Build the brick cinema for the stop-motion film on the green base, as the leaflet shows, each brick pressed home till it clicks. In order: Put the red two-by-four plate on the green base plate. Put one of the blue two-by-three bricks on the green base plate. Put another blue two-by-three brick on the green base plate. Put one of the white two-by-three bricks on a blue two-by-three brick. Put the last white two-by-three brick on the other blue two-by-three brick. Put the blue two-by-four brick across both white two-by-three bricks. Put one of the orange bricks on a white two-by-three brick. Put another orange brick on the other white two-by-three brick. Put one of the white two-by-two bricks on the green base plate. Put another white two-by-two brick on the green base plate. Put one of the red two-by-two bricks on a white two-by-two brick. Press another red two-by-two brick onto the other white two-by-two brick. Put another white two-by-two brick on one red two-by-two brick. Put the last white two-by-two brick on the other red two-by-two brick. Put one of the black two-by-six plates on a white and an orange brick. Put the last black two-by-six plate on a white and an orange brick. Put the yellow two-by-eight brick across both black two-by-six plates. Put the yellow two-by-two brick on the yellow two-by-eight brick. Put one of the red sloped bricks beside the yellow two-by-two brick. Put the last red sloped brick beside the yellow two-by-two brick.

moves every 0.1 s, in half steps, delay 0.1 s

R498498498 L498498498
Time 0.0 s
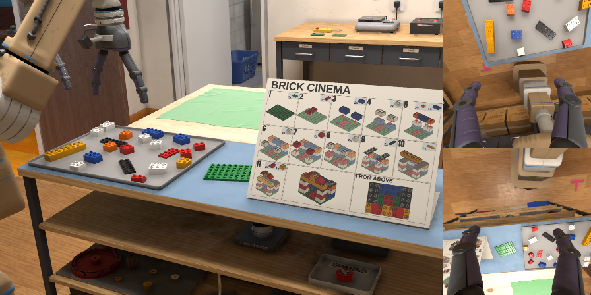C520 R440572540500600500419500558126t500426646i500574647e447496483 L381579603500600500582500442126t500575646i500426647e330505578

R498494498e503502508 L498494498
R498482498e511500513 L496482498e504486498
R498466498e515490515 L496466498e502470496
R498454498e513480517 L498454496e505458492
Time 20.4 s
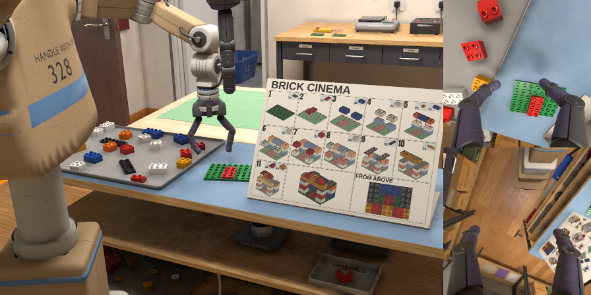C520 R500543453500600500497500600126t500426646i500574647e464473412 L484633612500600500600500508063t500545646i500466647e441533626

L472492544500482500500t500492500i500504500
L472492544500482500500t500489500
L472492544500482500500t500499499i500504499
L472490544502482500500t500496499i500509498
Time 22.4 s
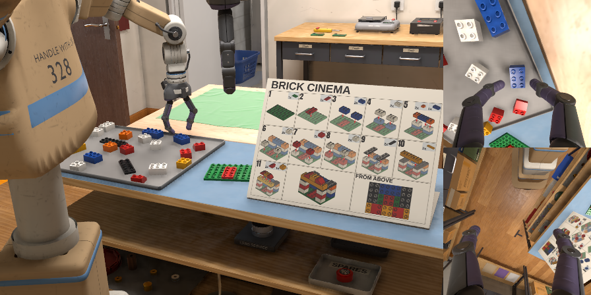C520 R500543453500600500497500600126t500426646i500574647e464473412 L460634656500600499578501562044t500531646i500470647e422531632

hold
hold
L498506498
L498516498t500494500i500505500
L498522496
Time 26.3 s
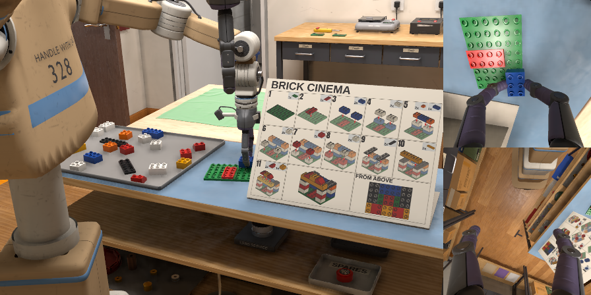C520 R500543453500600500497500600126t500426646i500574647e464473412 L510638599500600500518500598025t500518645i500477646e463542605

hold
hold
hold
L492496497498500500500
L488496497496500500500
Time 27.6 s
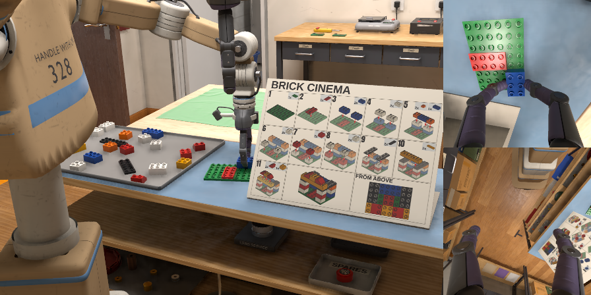C520 R500543453500600500497500600126t500426646i500574647e464473412 L508638599500600498518502598025t500518645i500477646e462542607

L500514498
L498524498
L498524498i500544475
hold
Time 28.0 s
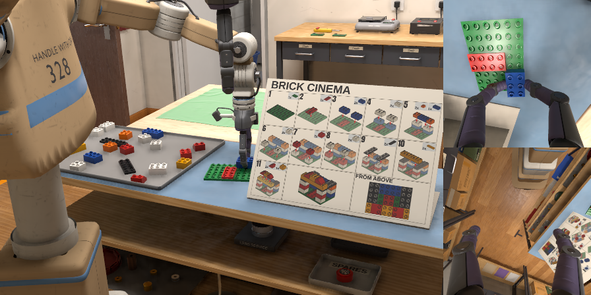C520 R500543452500600500497500600126t500426646i500574647e465473412 L509639599500600498518502598024t500518645i500478645e462543605

hold
hold
hold
L498504498
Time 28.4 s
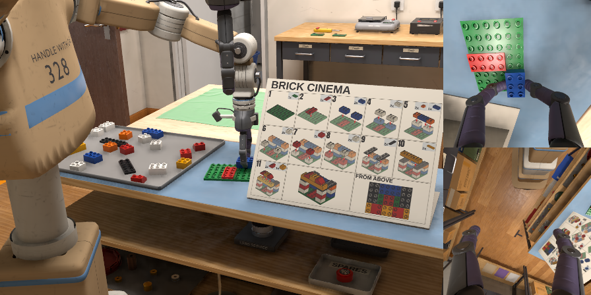C520 R500544453500600500497500600126t500426646i500574647e465473412 L509639599500600498518502598024t500518644i500478645e463543605

L498490498
L498490500
L496492500e504490500
hold
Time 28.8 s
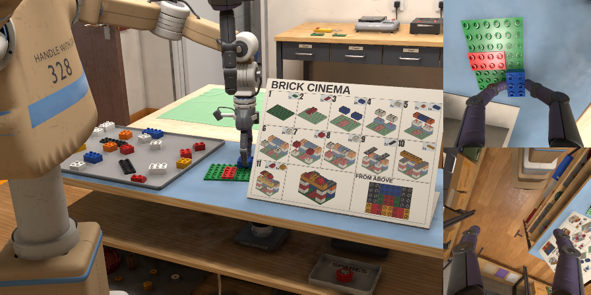C520 R501544453500600500497500600126t500426646i500574647e464473412 L509638599500600498519502598025t500519645i500478645e462542606

hold
hold
hold
hold
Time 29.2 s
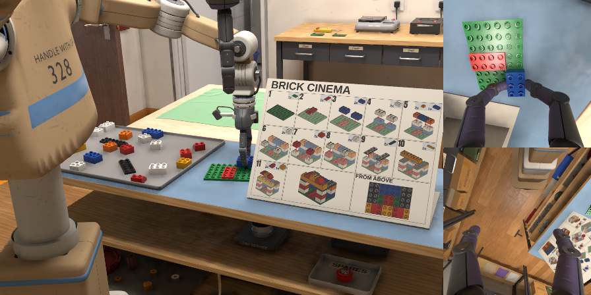C520 R500543453500600500497500600126t500426646i500574647e464473412 L509638599500600498518502598025t500519645i500478645e462541607

hold
L498496496
L499498494
L496500496502500500500
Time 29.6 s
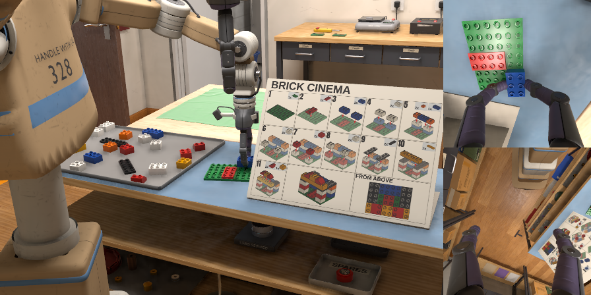C520 R500543453500600500497500600126t500426646i500574647e464473412 L509638599500600498518502598025t500519645i500478645e462541606

L494498499
L498496500
L502496498
L499498494
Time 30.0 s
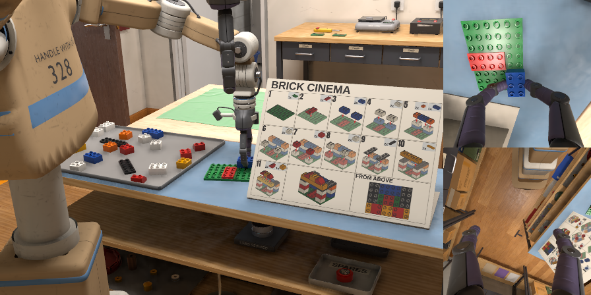C520 R500543453500600500497500600126t500426646i500574647e464473412 L509638599500600499518502598025t500519645i500478645e463542606

L493496493
L492496499
L498496504
L500498498
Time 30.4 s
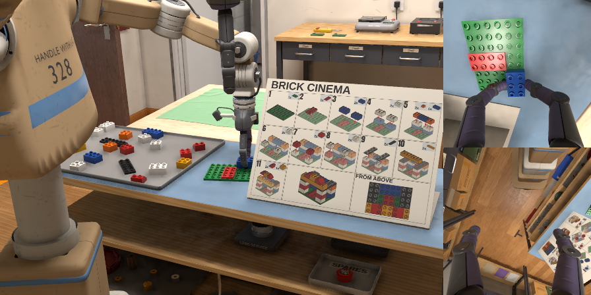C520 R500543453500600500497500600126t500426646i500574647e464473412 L509639599500600499518501598025t500519645i500478645e463542606

L501498492
hold
L496500498
L494500501
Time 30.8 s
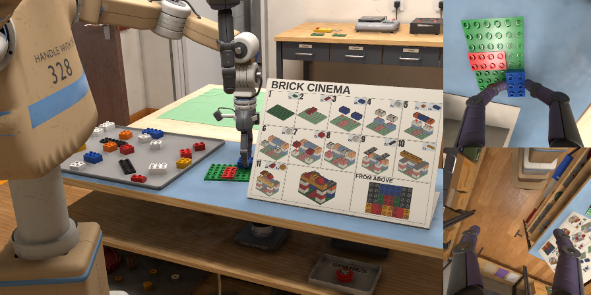C520 R500543453500600500497500600126t500426646i500574647e464473412 L509639599500600499518501598025t500519645i500478645e463542606

hold
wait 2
L496504500
L496510500
L496516500
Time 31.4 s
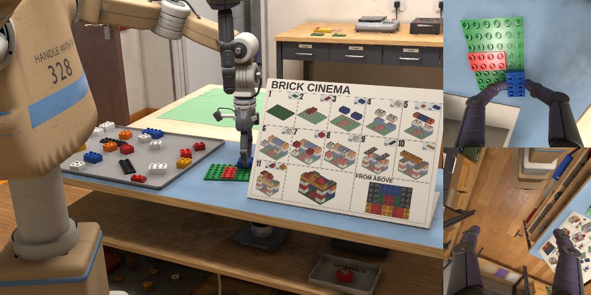C520 R500543453500600500497500600126t500426646i500574647e464473412 L509639599500600498518502598025t500519645i500478645e463542605

L494522499
hold
hold
hold
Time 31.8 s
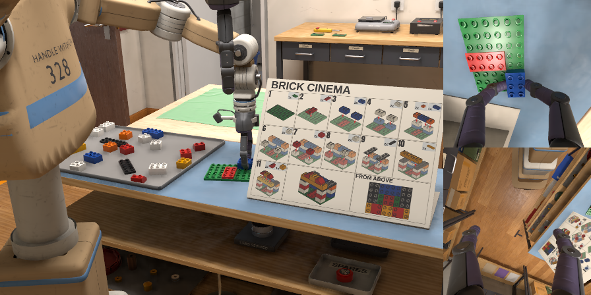C520 R500543453500600500497500600126t500426646i500574647e464473412 L509640599500600498518501598024t500519645i500478645e463543605

L494506499t500484494i500524492
L494500499t500501500i500501500
L496498500t500502500i500498500
L494494499t500504500i500497500
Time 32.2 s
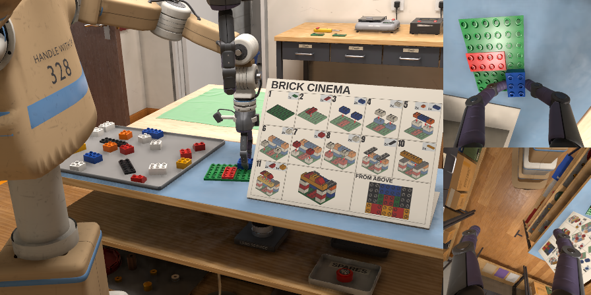C520 R500544453500600500497500600126t500426646i500574647e464473412 L509640599500600498519502598028t500521645i500476645e463542605

L492476499t500504500i500497500
L484458501500502500500
L459448507500506500500t500504500
L429452514500508500500t500505501i500498501
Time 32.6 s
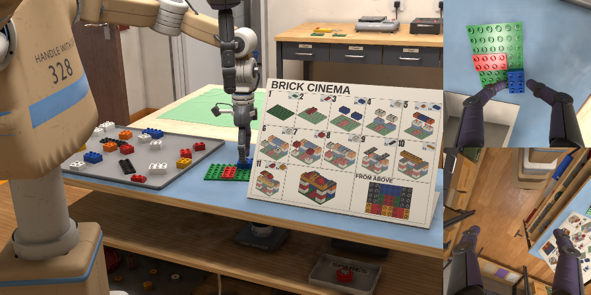C520 R500543453500600500497500600126t500426646i500574647e464473412 L505633600500600499520501598035t500525645i500473645e459538611

L398464521500512500500t500505501i500498501
L377480526500514502500i500498501
L367492527500516502500
L367496527500516502500t500501500i500499500
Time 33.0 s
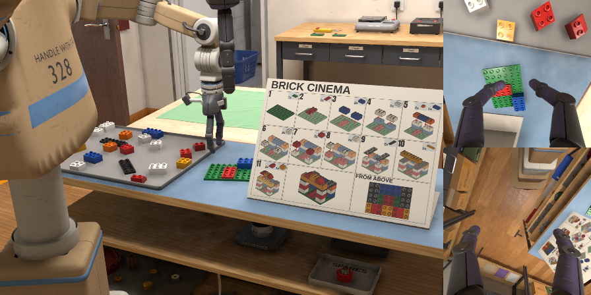C520 R500543453500600500497500600126t500426646i500574647e464473412 L481628605500600500530500595042t500530646i500471646e439534627

L367498527500516502500i500499500
L367498527500514502500
L365498529498516502500
L367498529498516500500
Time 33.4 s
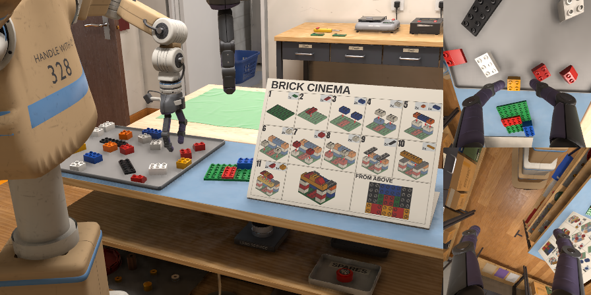C520 R500543453500600500497500600126t500426646i500574647e464473412 L453628612500600500541500591043t500530646i500471646e414528634

L369498527500514500500
L367496527500514500500e388456490
L369496527500516500500
L367498527500516500500
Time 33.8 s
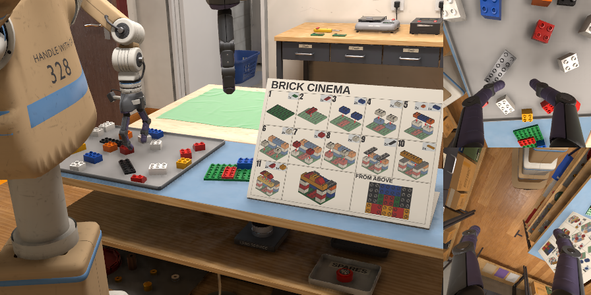C520 R500543453500600500497500600126t500426646i500574647e464473412 L425628618500600500551500586043t500530646i500470646e390518632

L373500527500514500500e413456464
L386504524500514500500e429468466
L408510518500512500500e450482474
L435514512500508500500
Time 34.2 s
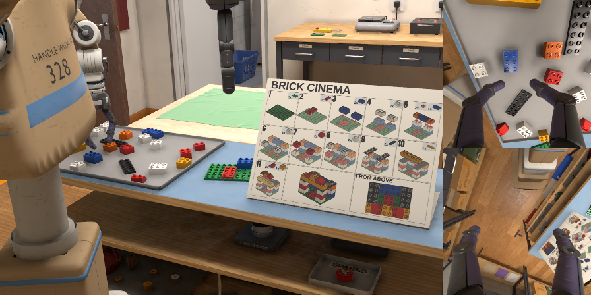C520 R500543453500600500497500600126t500426646i500574647e465473412 L401630623500600500559500581043t500530646i500470646e374511625

L465516507
L486514503
L498508498
hold
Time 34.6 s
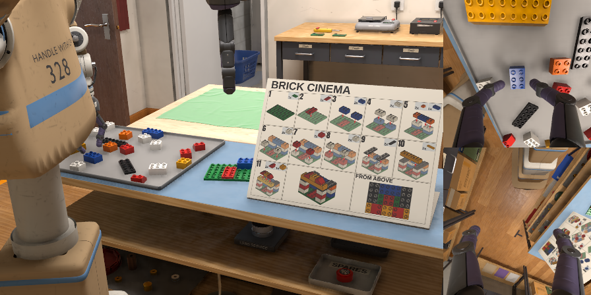C520 R500543453500600500497500600126t500426646i500574647e465473412 L397633625500600500560500580043t500530646i500470646e374512625

hold
hold
hold
hold
L500498500
